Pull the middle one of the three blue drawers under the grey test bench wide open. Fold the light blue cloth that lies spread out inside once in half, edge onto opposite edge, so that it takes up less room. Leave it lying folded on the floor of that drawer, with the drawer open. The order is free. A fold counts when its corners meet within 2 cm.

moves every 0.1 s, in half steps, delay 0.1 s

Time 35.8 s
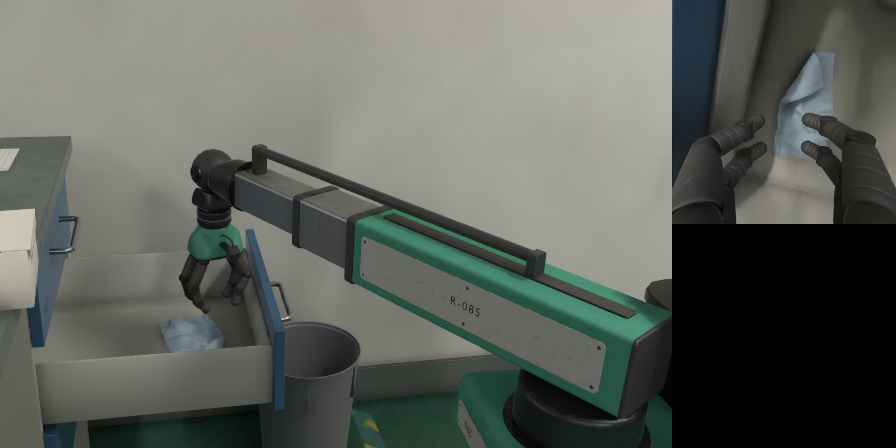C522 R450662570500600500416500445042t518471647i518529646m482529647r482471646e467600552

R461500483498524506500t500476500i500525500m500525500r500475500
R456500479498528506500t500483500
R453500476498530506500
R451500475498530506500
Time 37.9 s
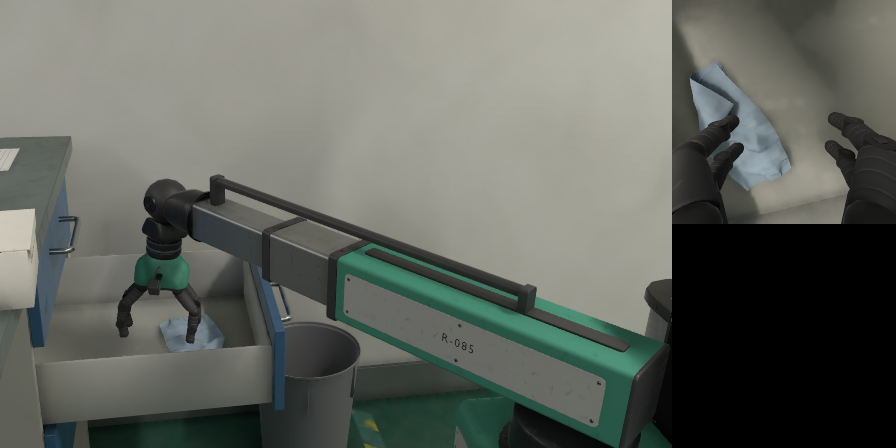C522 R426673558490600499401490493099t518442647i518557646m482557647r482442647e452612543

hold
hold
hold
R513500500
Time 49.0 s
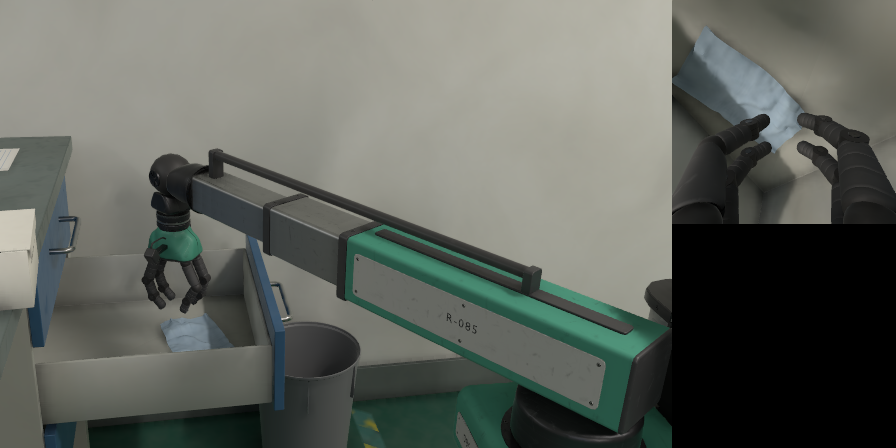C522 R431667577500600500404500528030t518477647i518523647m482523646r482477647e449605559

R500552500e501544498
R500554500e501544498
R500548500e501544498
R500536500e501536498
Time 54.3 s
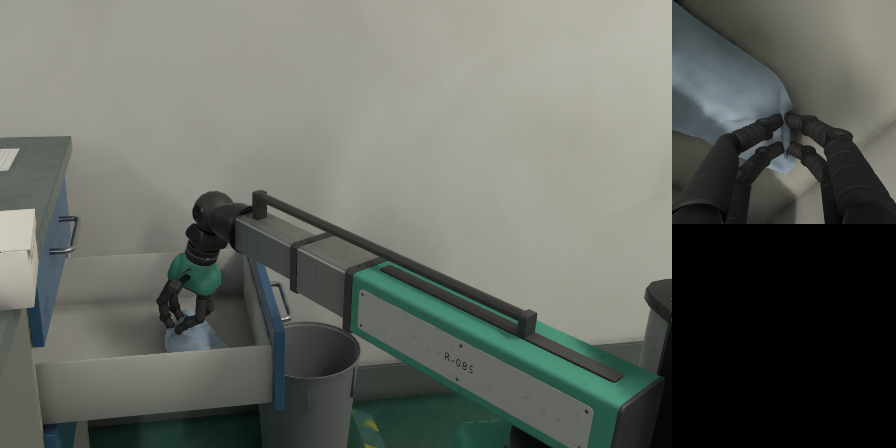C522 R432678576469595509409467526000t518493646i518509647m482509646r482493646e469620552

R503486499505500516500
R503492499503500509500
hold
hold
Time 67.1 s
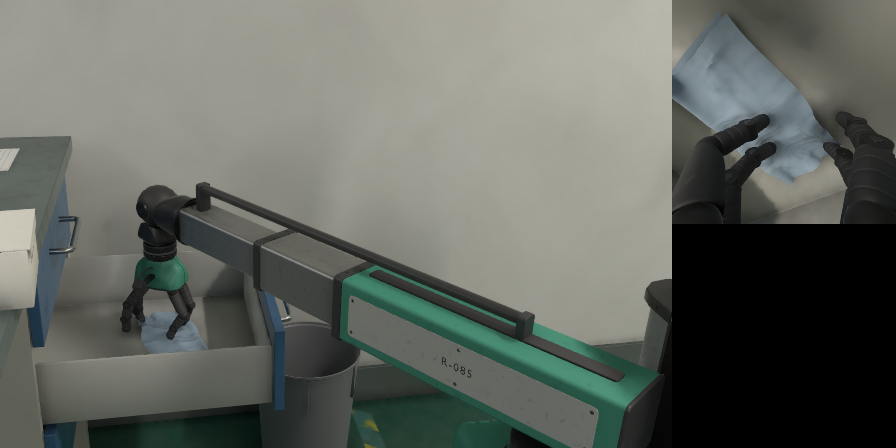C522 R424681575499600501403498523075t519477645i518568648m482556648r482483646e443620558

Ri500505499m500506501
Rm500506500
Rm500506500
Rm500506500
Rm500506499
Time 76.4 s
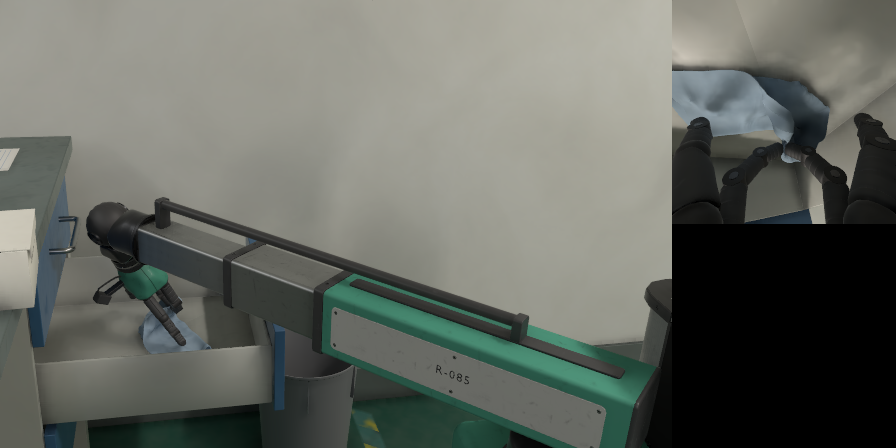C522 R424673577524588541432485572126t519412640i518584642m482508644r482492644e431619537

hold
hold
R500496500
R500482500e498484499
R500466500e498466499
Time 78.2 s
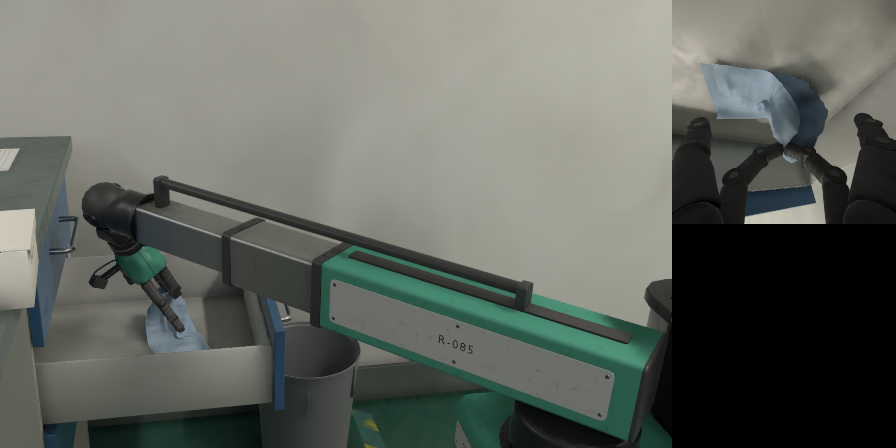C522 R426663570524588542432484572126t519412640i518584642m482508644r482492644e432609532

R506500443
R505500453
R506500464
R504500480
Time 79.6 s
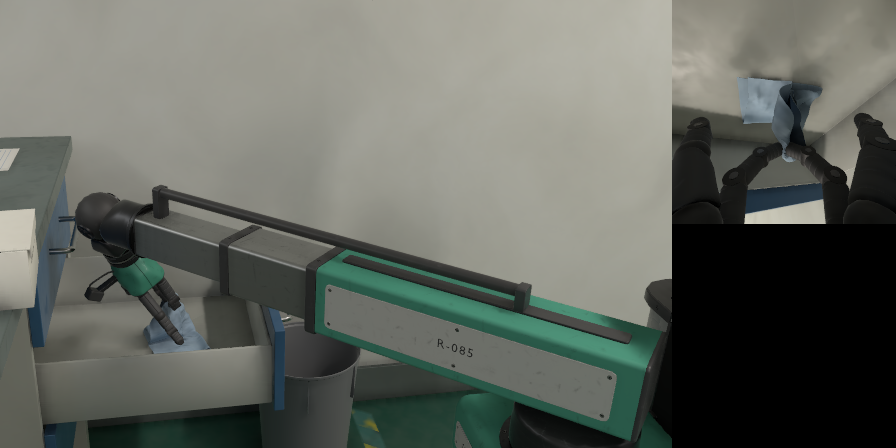C522 R428662562525587543432485572126t519412640i518584642m482508644r482492644e433609522

R495502559498500499500
R490508556492502504500
R488512549489502507500
R488512536489502507500
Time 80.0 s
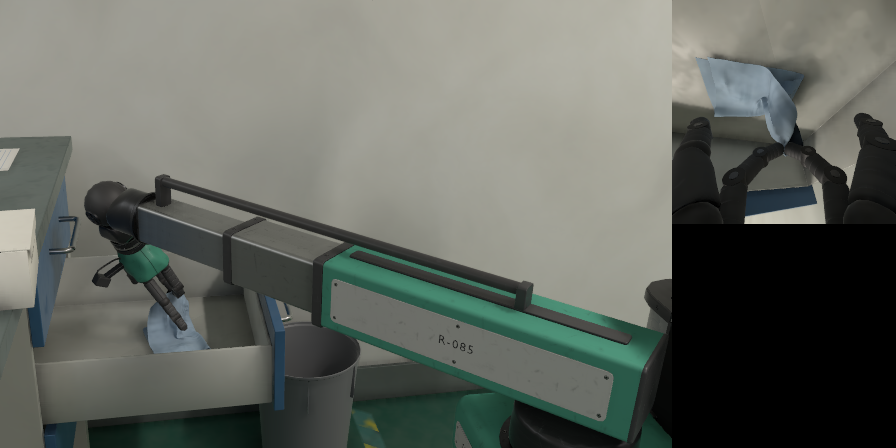C522 R426663574524589539433486573126t519412640i518584642m482508643r482492644e432609534

R491508520
R496502505499500502500
R500500500499500502500
hold
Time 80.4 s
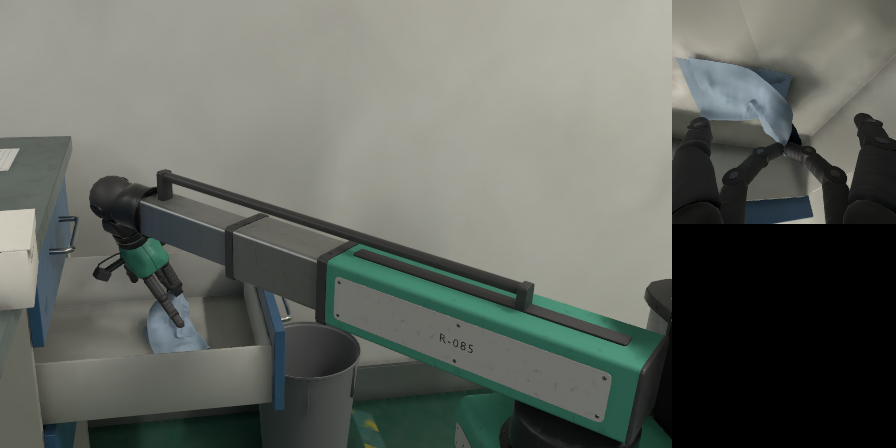C522 R425665578522591536434487574126t519412640i518584642m482508643r482492644e431609541

hold
R508502490495504496500
R518504479490510492500
R525504468484516491500
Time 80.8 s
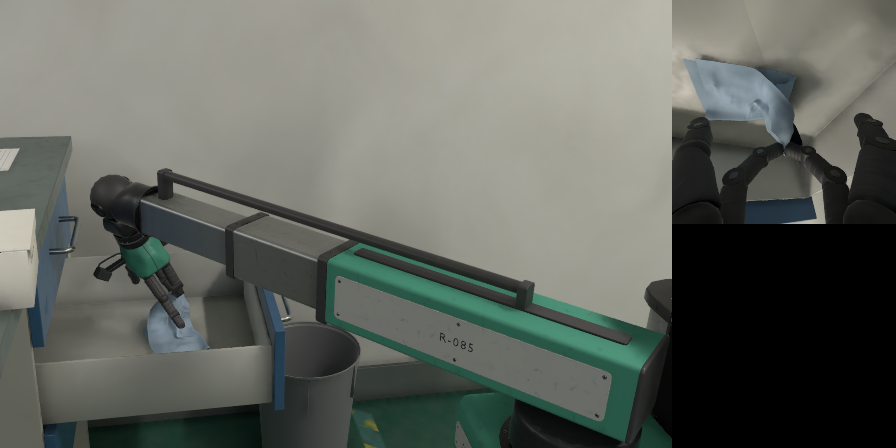C522 R426665576524591533435490576126t519412640i518584642m482508643r482492644e431609541

R529504463480520489500
R528504465477520492500
R528504467474518496500
R524504472473516499500
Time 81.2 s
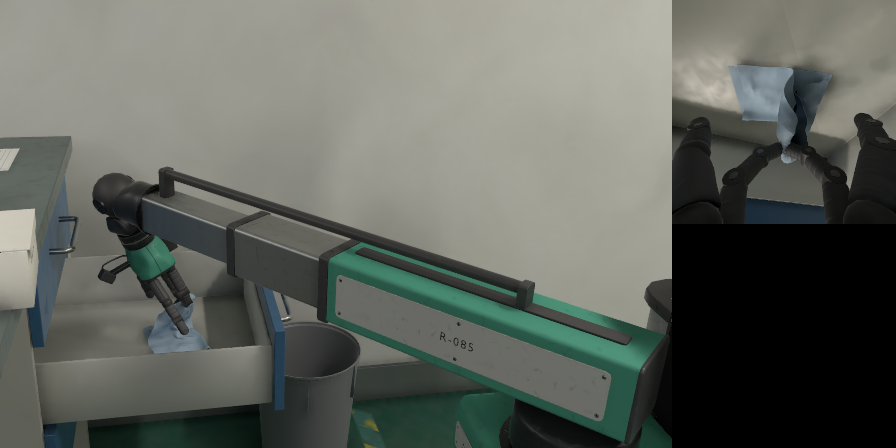C522 R432666568533593515446506584126t519412640i518584642m482507643r482492644e431609544

R519504475472516501500
R516504478472514503500
R515502480473512506500
R515498482477510507500
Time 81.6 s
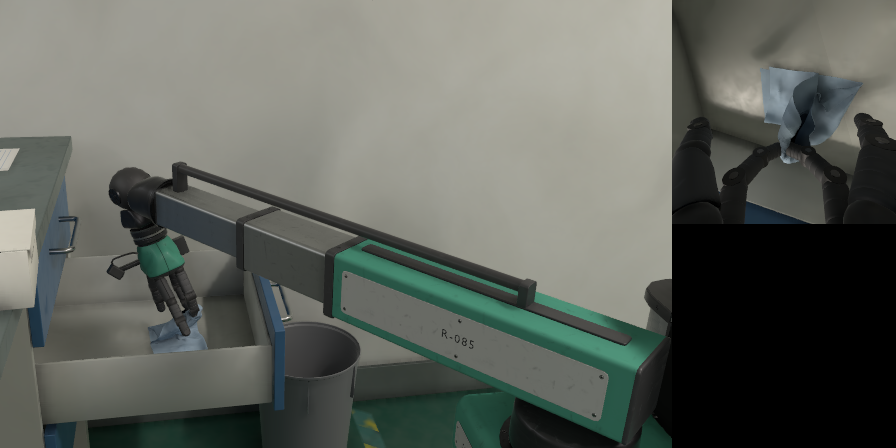C522 R436667562532594491455523586126t519412640i518584642m482507643r482492644e435609551

R511496485482508504500
R505498491489504503500
R501500498496502501500
hold
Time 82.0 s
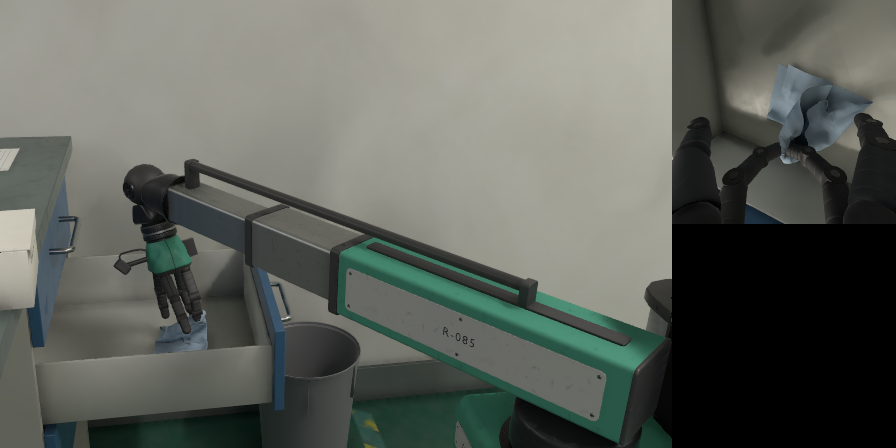C522 R438666559529593479459532585126t519412640i518584642m482507643r482492644e440609555

hold
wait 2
R500508500e500508500
R500520500e502520501
R500524500e502524501
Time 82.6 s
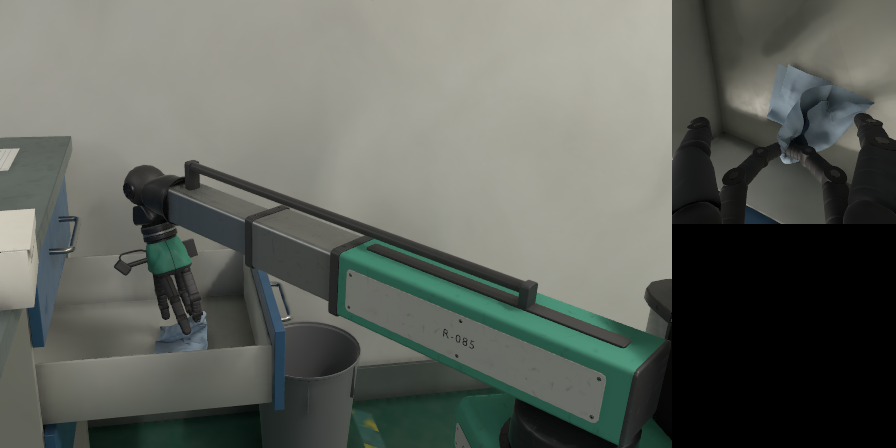C522 R438667559529593479459532585126t519412640i518584642m482507643r482492644e440609556

R500516500e502516501
hold
hold
R510500495
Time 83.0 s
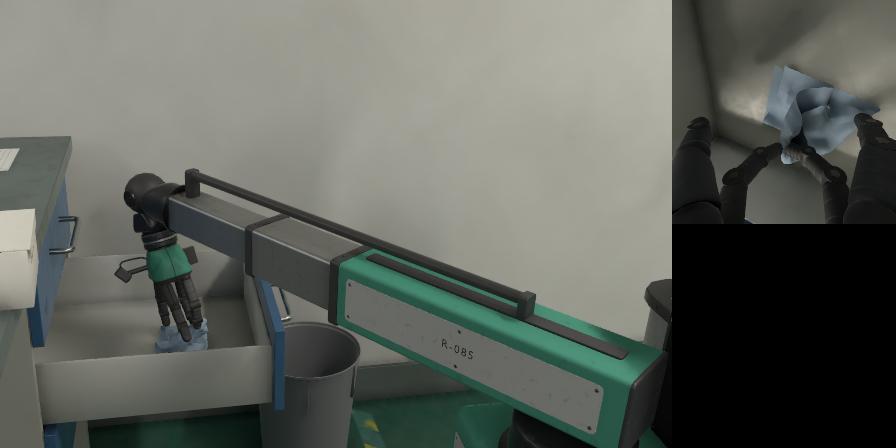C522 R438670559529593479459532585126t519412640i518584642m482507643r482492644e440613556

R521500488
R527500484
R524500485
R513500492
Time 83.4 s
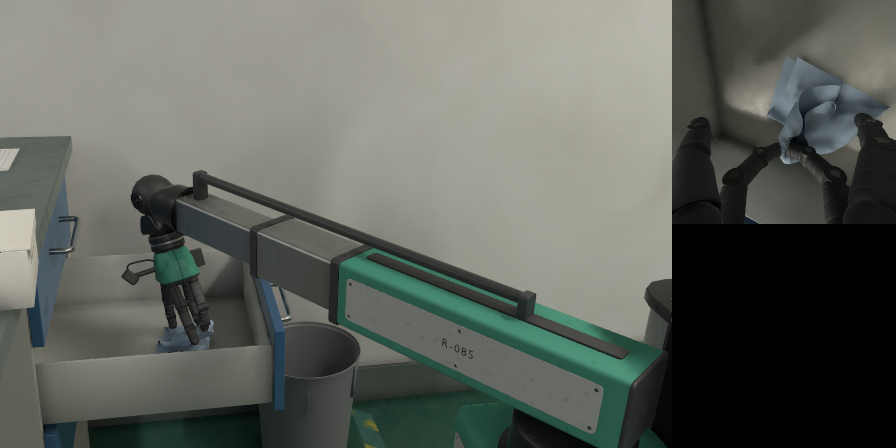C522 R443670556529593479459532585126t519412640i518584642m482507643r482492644e443613553

hold
hold
R500500500
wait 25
Ri500498501
Ri500493503
hold
Ri500494502
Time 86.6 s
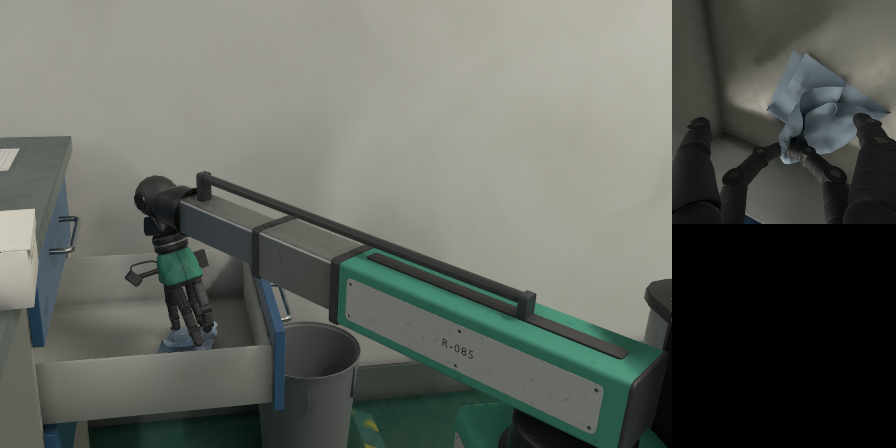C522 R444670556529593479459532585126t519412640i518582643m482507643r482492644e445613552

Ri500495501
Ri500495501
Ri500495501
Ri500494501
Ri500494501
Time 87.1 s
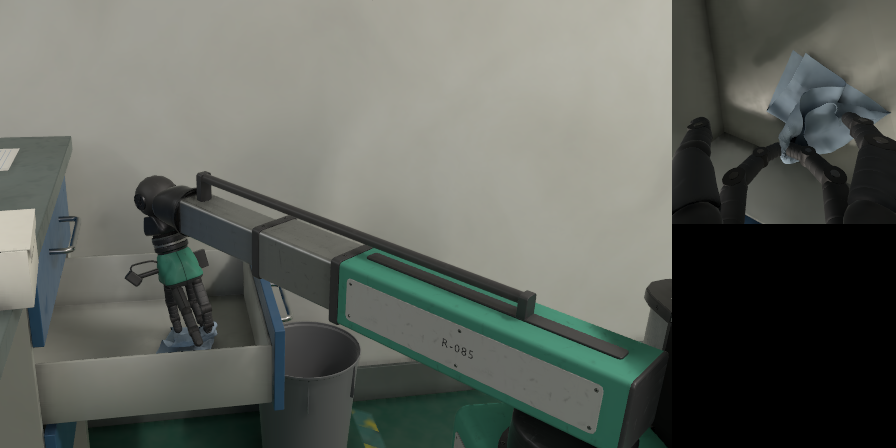C522 R444670556529593479459532585126t519412640i518572646m482507643r482492644e445613552

Ri500494500
Ri500494500
hold
hold
hold
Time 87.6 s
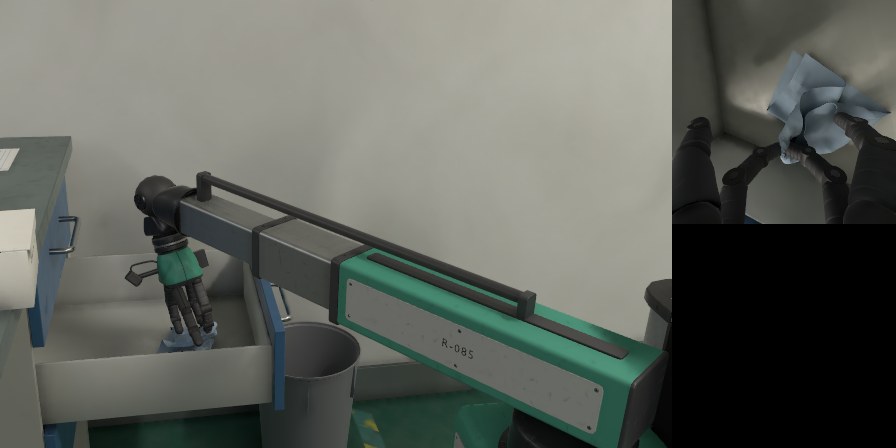C522 R444670556529593479459532585126t519412640i518563646m482507643r482492644e445613552

R501500503500508500500
R502500507500516500500
R503500509500518500500
R504500508500516500500
R501500503500510500500
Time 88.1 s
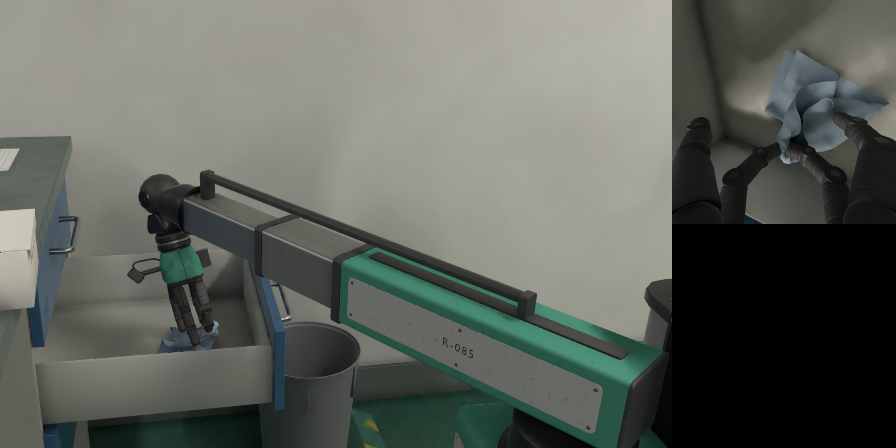C522 R444670557527593476467532589126t519412641i518563646m482507643r482492644e446613555

hold
hold
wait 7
R500508500e502508501
R500520500e502520501
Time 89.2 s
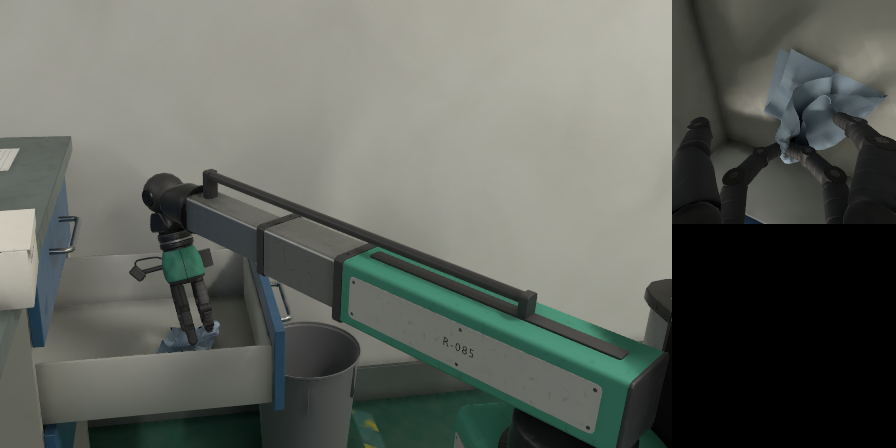C522 R444670557526593475471532590126t519412641i518563646m482507643r482492644e447613556

R500526500e502526501
R500518500e502518501
hold
hold
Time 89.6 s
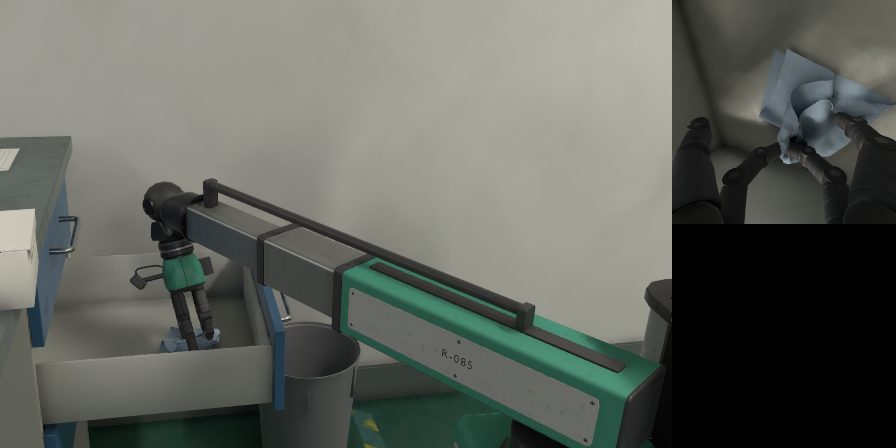C522 R444674557526593475471532590126t519412641i518563646m482507643r482492644e447617556

hold
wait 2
R494500500500488500500
R487500500500474500500
R483500501500468500500
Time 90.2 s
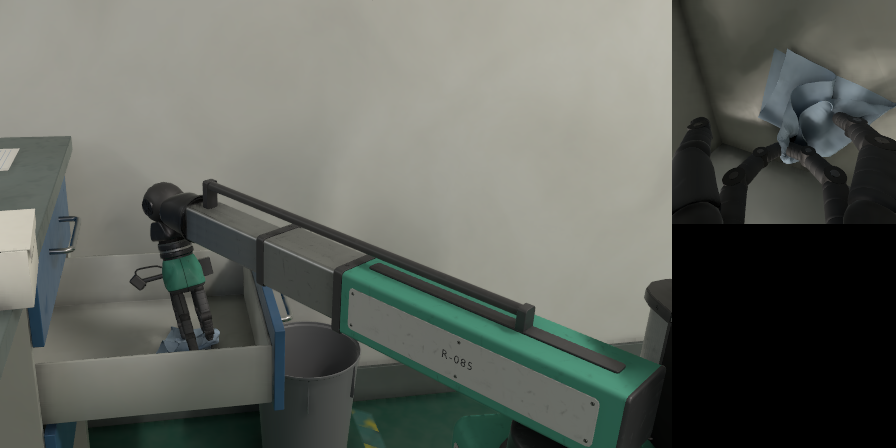C522 R444674557526593476468532589126t519412641i518563646m482507643r482492644e446617555

R482500503500466500500
R482500503500466500500
R480500502500466500500
R480500502500464500500
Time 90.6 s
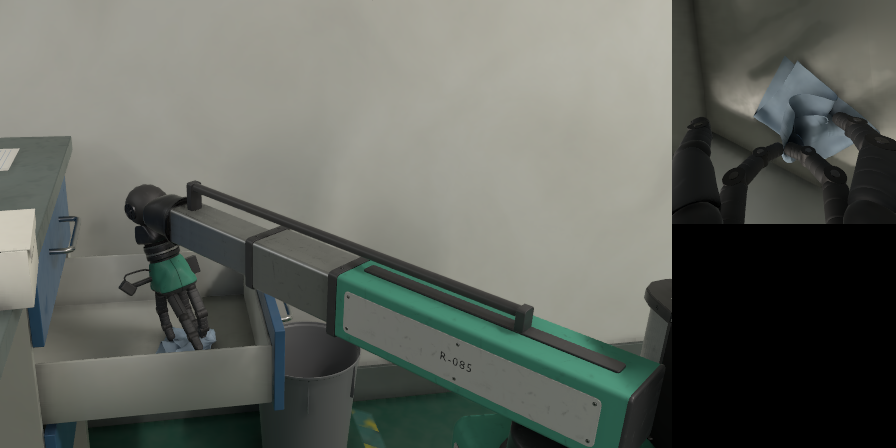C522 R440674558532593483447532578126t519412641i518563646m482507643r482492644e440617552

R480500502500464500500
R480500502500468500500
R480500502500472500500
R487500500500484500500
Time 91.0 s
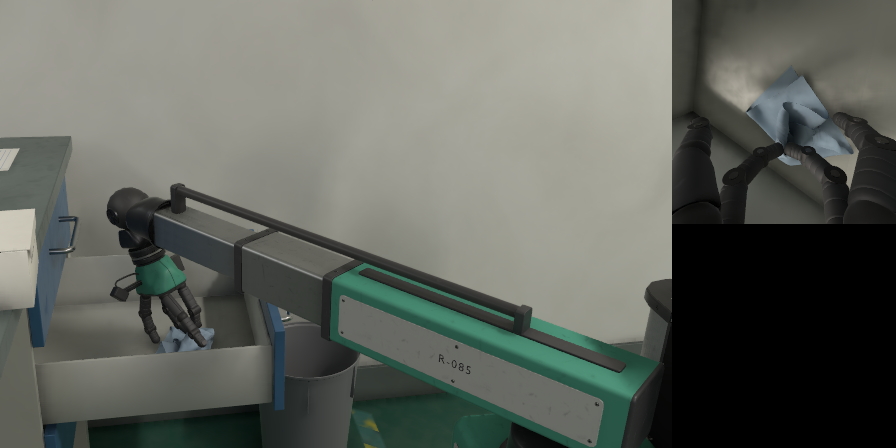C522 R436674558535593492428532561126t519412641i518563646m482507643r482492644e434617548

hold
hold
hold
R505498497508508496500
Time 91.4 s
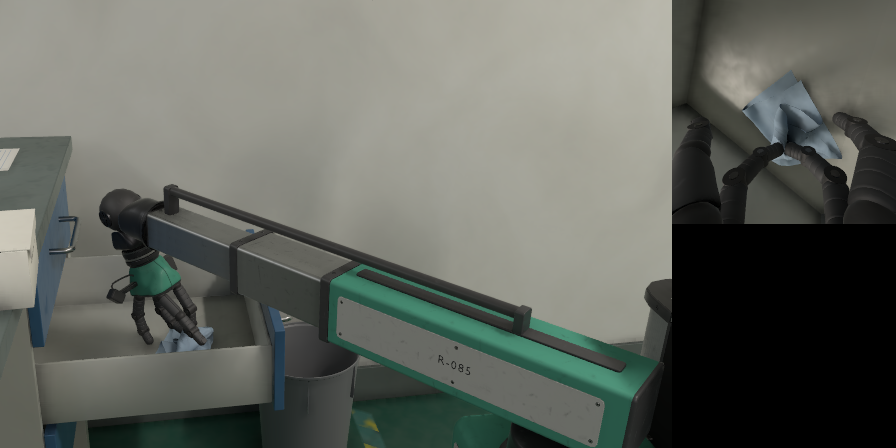C522 R434674558535593495424532556126t519412641i518563646m482507643r482492644e432617547

R508496494513516492500
R511494493516522489500
R513492494518526489500
R516494495513530492500
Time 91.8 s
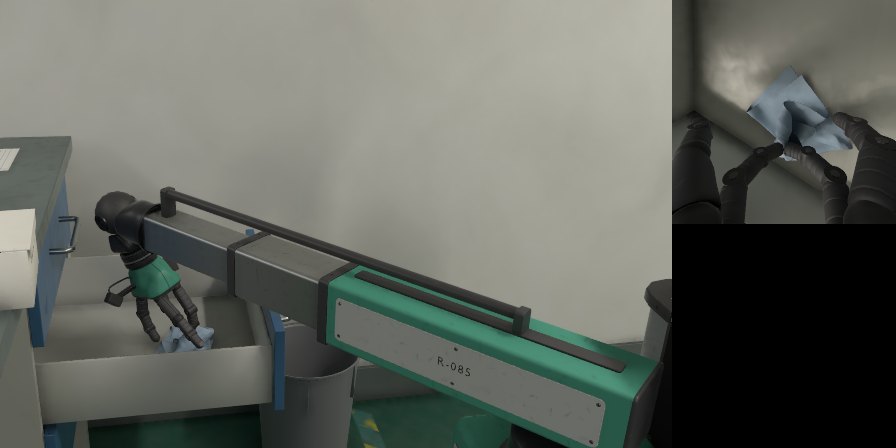C522 R436673558541591499434530569126t519412641i518563646m482507643r482492644e432617544

R518496496508534496500
R519500500504536501500
R519502500498536506500
R520506503492534510500
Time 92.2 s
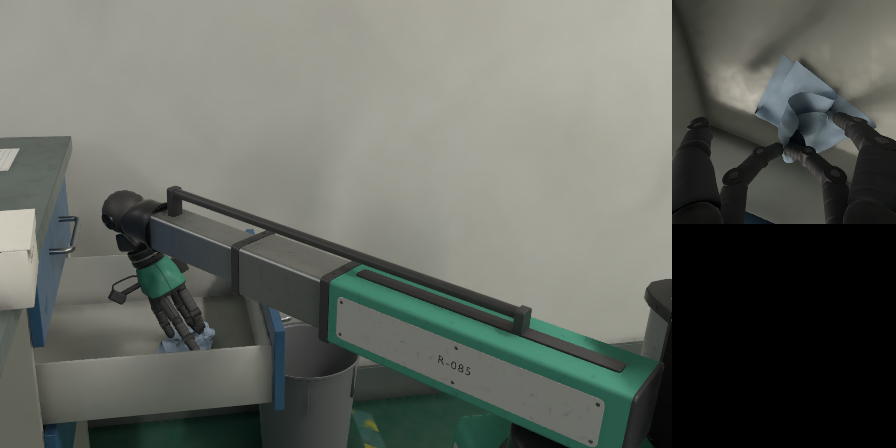C522 R440673557541591493454527585126t519412641i518563646m482507643r482492644e434617545

R520508504487530515500
R516508503486524516500
R513506504489516515500
R508502503493508508500
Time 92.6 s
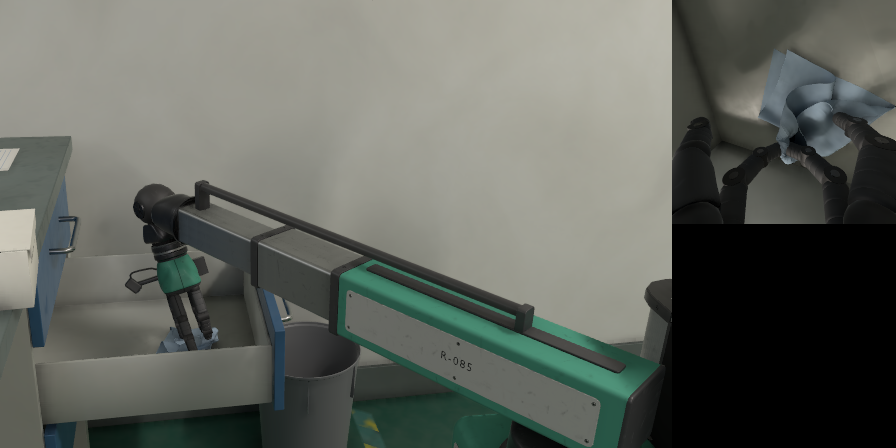C522 R444674557529593477470531590126t519412641i518563646m482507643r482492644e444617554

hold
hold
hold
R500502500
R500504500
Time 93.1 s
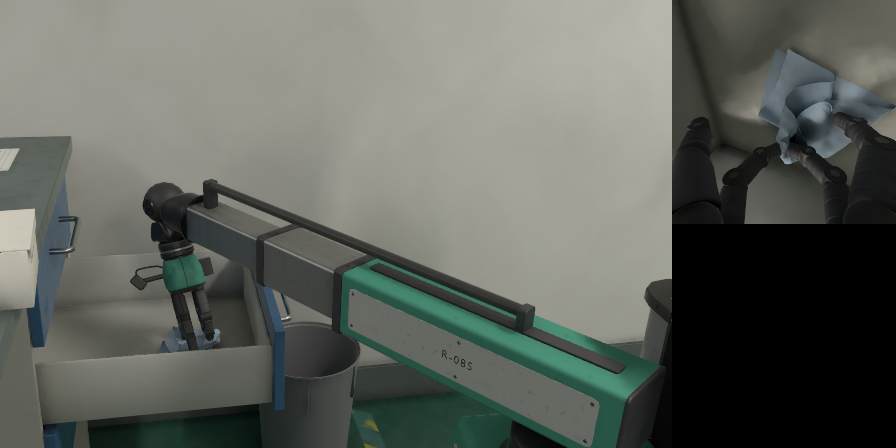C522 R444675557526593475471532590126t519412641i518563646m482507643r482492644e447617556

hold
hold
R500500500500502500500
hold
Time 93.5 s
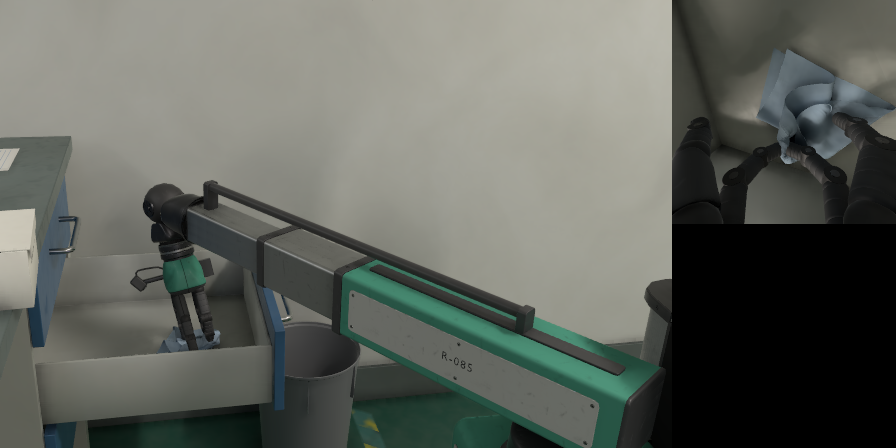C522 R444675557525594475471532590126t519412641i518562646m482507643r482492644e447618556

hold
R498500499498486499500
R494500500498470499500
R491498501499464497500
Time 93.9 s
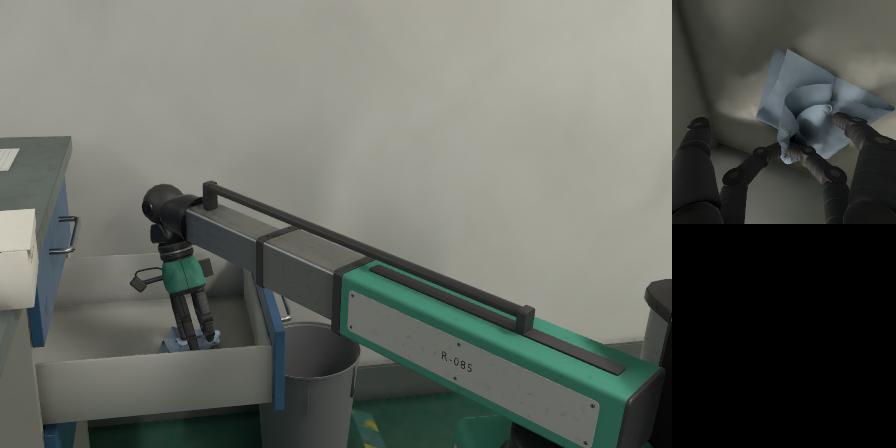C522 R444675557526594478465531588126t519412641i518562646m482507643r482492644e447618555

R491498501499464497500
R489498501499466497500
R489498503498468499500
R493500502498480499500
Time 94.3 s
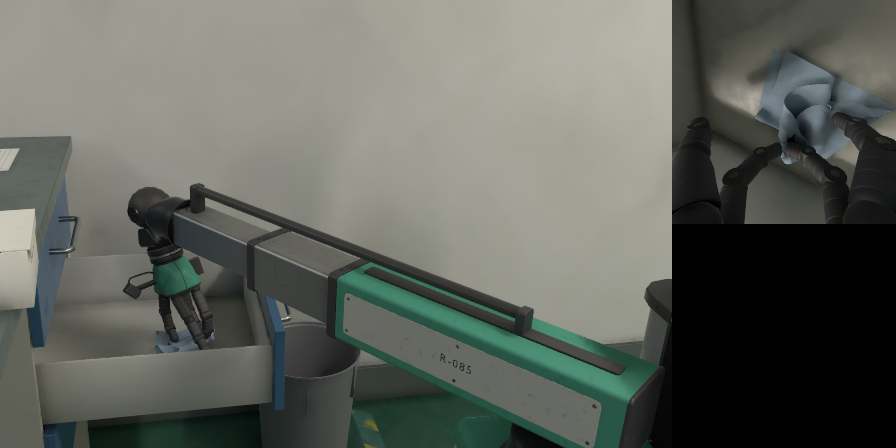C522 R442675558532594485444531577126t519412641i518561646m482507643r482492644e442618551

hold
hold
hold
R499500497508500496500
R496500494516502495500
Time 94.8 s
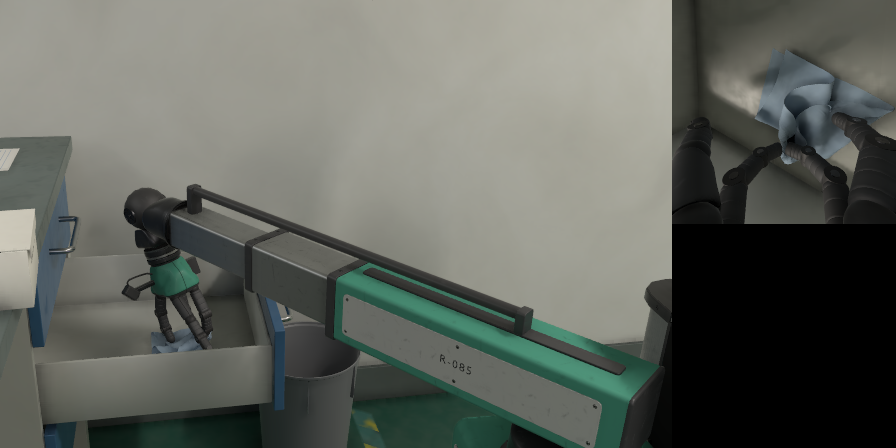C522 R442675558532594487440531574126t519412641i518561646m482507643r482492644e441618550

R494500494521508494500
R491500495524516497500
R489500496523522501500
R487500500520526503500
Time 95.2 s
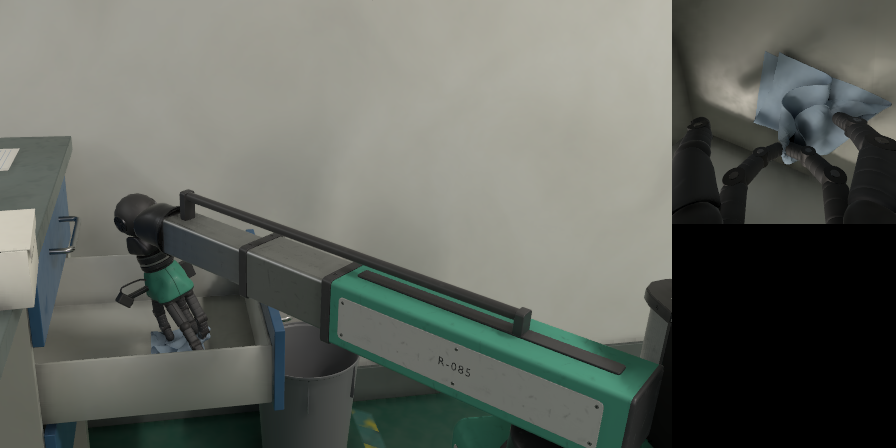C522 R441675557534594500446520581126t519412641i518562646m482507643r482492644e439618542

R485500501520526503500
R485498501520526503500
R487498502516524501500
R489498503513518500500
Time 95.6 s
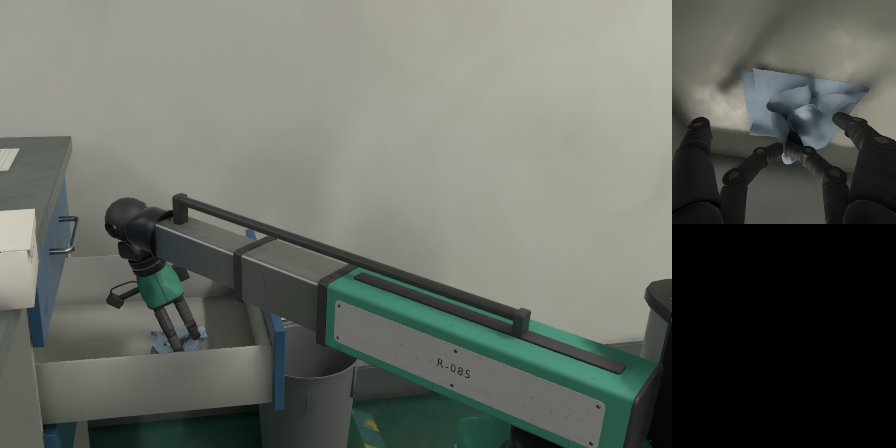C522 R437675558534594508463506593126t519412641i518562646m482507643r482492644e437618538

R493498502506510500500
hold
hold
hold
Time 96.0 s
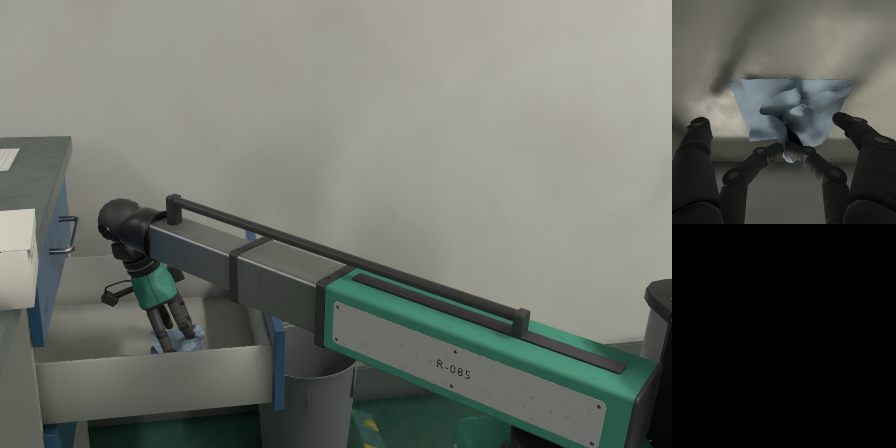C522 R436675558534593510471500596126t519412641i518562646m482507643r482492644e435618538

Rt500511504i500485502
Rt500513506i500483502
Rt500518507i500485501
Rt500519505i500490499
Rt500516503i500492498
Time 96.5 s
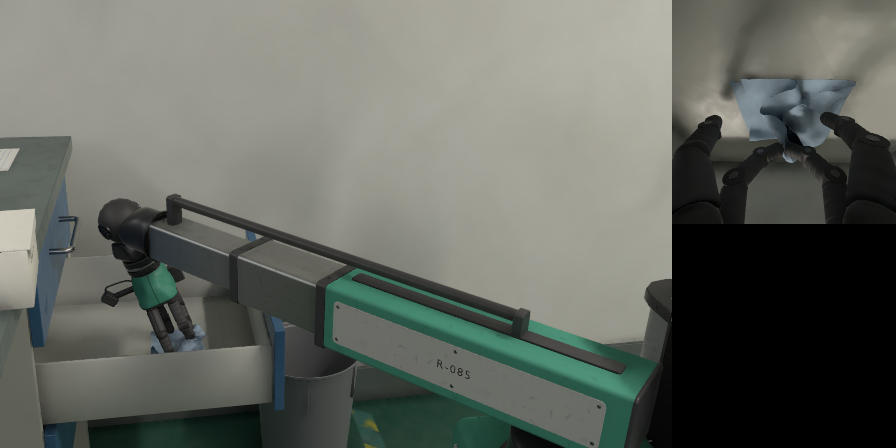C522 R436675558534593510471500596106t519426647i518547648m482507643r482492644e435618538

Rt500514501
Rt500514499
Rt500514499i500499500
Rt500513497
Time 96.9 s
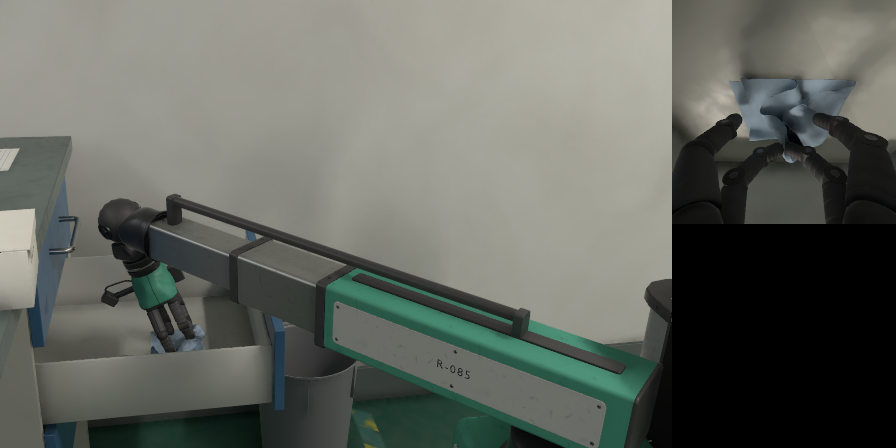C522 R436675558534593510471500596077t519447650i518540646m482507643r482492644e435618538

Rt500510497
Rt500506498
hold
R500500500502500501500
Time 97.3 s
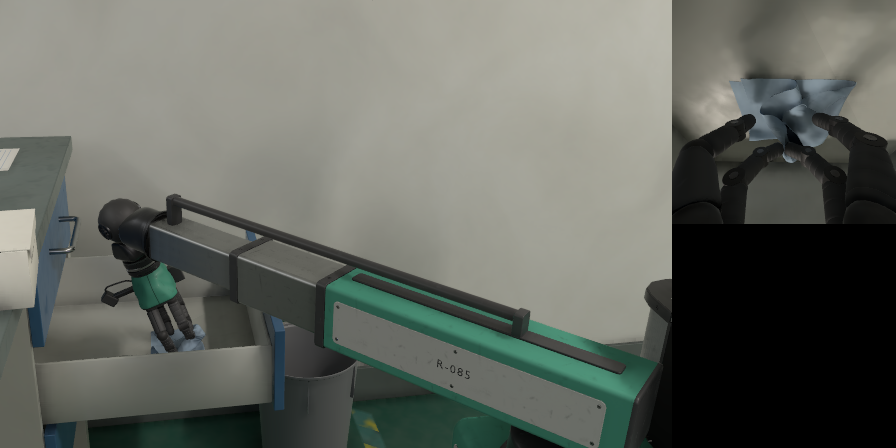C522 R436675558534593510471500596062t519462646i518539646m482507643r482492644e435618538

R499500504
R497500508
hold
hold
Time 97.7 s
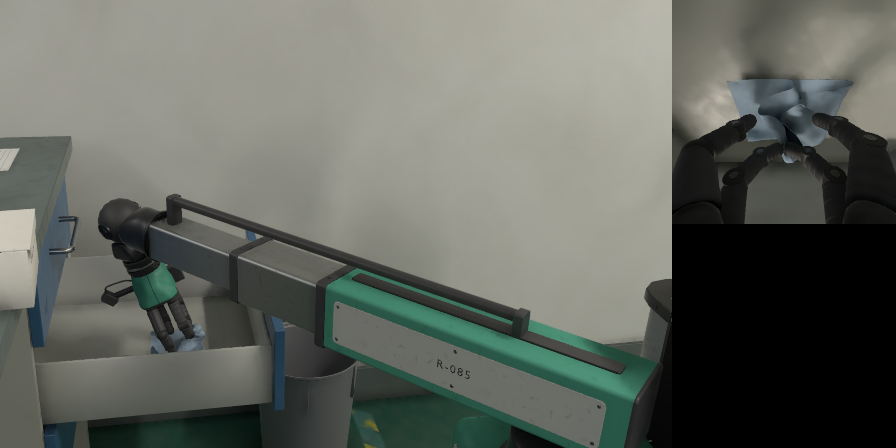C522 R436675559534593511471500596061t519462646i518539646m482507643r482492644e435618538

hold
R500504500
R500514500e501514498
R500522500e501522498
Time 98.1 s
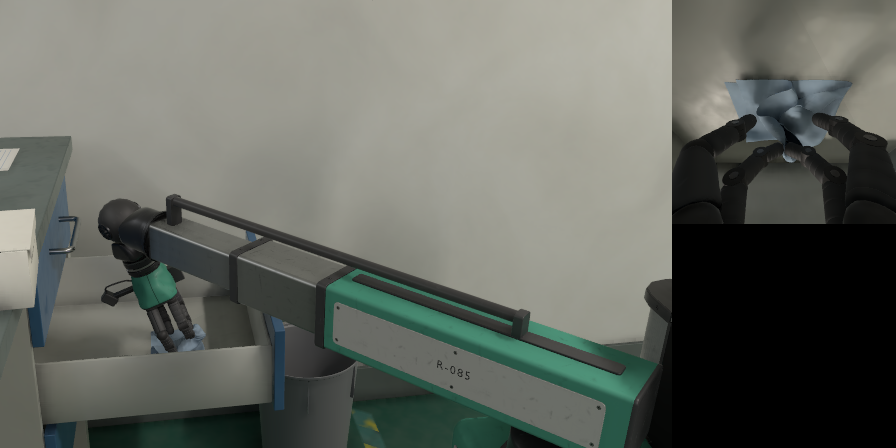C522 R436676559534593511471500596061t519462646i518539646m482507643r482492644e435618538

R500522500e501522498
hold
hold
Rt500500501i500502500
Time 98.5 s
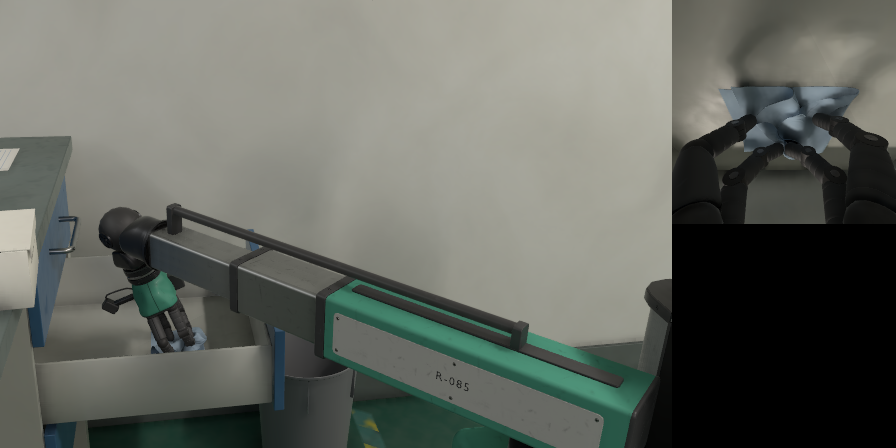C522 R436679559534593511471499596061t519462646i518540646m482507643r482492644e435622538

Ri500515500
Ri500513500
Rt500499501i500512500
Ri500510500
Rt500498501i500506501
